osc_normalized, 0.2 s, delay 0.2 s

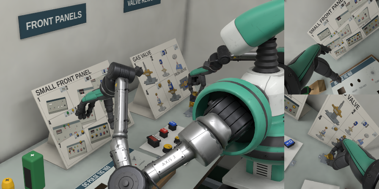R 449 -334 131, 0 0 -100, 100 -2 0, 10, tips 15 29 124, 15 63 125, 7 45 62, -10 43 56, -22 42 51. L 469 249 210, 0 0 -100, -100 0 0, 96, tips 15 12 123, 21 -106 124, 4 -106 125, -13 -107 122, -28 -104 102. Base. Camera -283 1006 779, 56 -72 -41, -78 -62 4

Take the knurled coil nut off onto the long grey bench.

[-0.053, 0.075, -0.235, 0.005, 0.000, 0.072, 1.00, 0.000, 0.000, 0.000, 0.000, 0.000, 0.000, 0.000, 0.000, 0.000, 0.000, 0.000, 0.000, 0.000, 0.000, 0.000, 0.000, 0.000, 0.000, 0.000, 0.000, 0.000, -1.00, 0.000, 0.000, 0.000, 0.000, 0.000, 0.000, 0.000, 0.000, 0.000, 0.000, 0.000, 0.000, 0.000, 0.000, 0.000, 0.000, 0.000, 0.000]
